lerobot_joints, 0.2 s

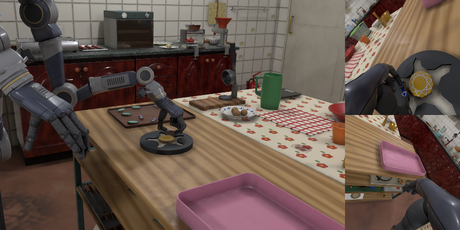R joints 37 16 7 129 26 -115 -27, 352 -345 211, 0 0 -100, 100 0 0, 96, tips 15 -12 123, 21 106 124, 4 106 125, -13 107 122, -28 104 102. L joints 3 17 10 84 14 -67 -29, 542 241 26, 0 1 -100, -97 23 0, 19, tips 17 -23 107, 17 -69 108, 6 -45 65, -10 -43 57, -22 -41 52. Torso joints 583. Base. Camera 635 -970 497, -7 95 -31, 100 8 2
{"right_j1.pos": 37.3, "right_j2.pos": 16.3, "right_j3.pos": 7.0, "right_j4.pos": 129.5, "right_j5.pos": 25.6, "right_j6.pos": -115.3, "right_j7.pos": -27.1, "right_grip.pos": 100, "right_thumb_x.pos": 14.9, "right_thumb_y.pos": -12.0, "right_thumb_z.pos": 123.1, "right_index_x.pos": 21.1, "right_index_y.pos": 105.6, "right_index_z.pos": 124.2, "right_middle_x.pos": 3.9, "right_middle_y.pos": 106.3, "right_middle_z.pos": 125.3, "right_ring_x.pos": -12.5, "right_ring_y.pos": 106.7, "right_ring_z.pos": 121.6, "right_little_x.pos": -28.2, "right_little_y.pos": 104.3, "right_little_z.pos": 102.2, "left_j1.pos": 3.3, "left_j2.pos": 17.1, "left_j3.pos": 10.4, "left_j4.pos": 83.5, "left_j5.pos": 14.0, "left_j6.pos": -67.2, "left_j7.pos": -29.5, "left_grip.pos": 20, "left_thumb_x.pos": 16.8, "left_thumb_y.pos": -22.9, "left_thumb_z.pos": 106.8, "left_index_x.pos": 17.3, "left_index_y.pos": -68.9, "left_index_z.pos": 107.8, "left_middle_x.pos": 6.2, "left_middle_y.pos": -44.7, "left_middle_z.pos": 64.8, "left_ring_x.pos": -10.4, "left_ring_y.pos": -42.6, "left_ring_z.pos": 57.2, "left_little_x.pos": -21.7, "left_little_y.pos": -41.0, "left_little_z.pos": 52.1, "t1.pos": 583.0, "forward.pos": 0.0, "left.pos": 0.0, "turn_left.pos": 0.0}

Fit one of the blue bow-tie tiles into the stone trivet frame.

{"right_j1.pos": 37.3, "right_j2.pos": 16.3, "right_j3.pos": 7.0, "right_j4.pos": 129.4, "right_j5.pos": 25.6, "right_j6.pos": -115.3, "right_j7.pos": -27.1, "right_grip.pos": 100, "right_thumb_x.pos": 14.9, "right_thumb_y.pos": -12.0, "right_thumb_z.pos": 123.1, "right_index_x.pos": 21.1, "right_index_y.pos": 105.6, "right_index_z.pos": 124.3, "right_middle_x.pos": 3.9, "right_middle_y.pos": 106.3, "right_middle_z.pos": 125.3, "right_ring_x.pos": -12.6, "right_ring_y.pos": 106.7, "right_ring_z.pos": 121.6, "right_little_x.pos": -28.2, "right_little_y.pos": 104.3, "right_little_z.pos": 102.2, "left_j1.pos": 3.2, "left_j2.pos": 16.7, "left_j3.pos": 10.4, "left_j4.pos": 83.0, "left_j5.pos": 14.1, "left_j6.pos": -66.2, "left_j7.pos": -29.5, "left_grip.pos": 4, "left_thumb_x.pos": 16.5, "left_thumb_y.pos": -24.7, "left_thumb_z.pos": 105.9, "left_index_x.pos": 17.5, "left_index_y.pos": -64.7, "left_index_z.pos": 106.3, "left_middle_x.pos": 6.3, "left_middle_y.pos": -44.8, "left_middle_z.pos": 64.8, "left_ring_x.pos": -10.6, "left_ring_y.pos": -42.9, "left_ring_z.pos": 57.0, "left_little_x.pos": -21.3, "left_little_y.pos": -40.8, "left_little_z.pos": 52.7, "t1.pos": 583.0, "forward.pos": -0.2, "left.pos": 0.0, "turn_left.pos": 0.0}
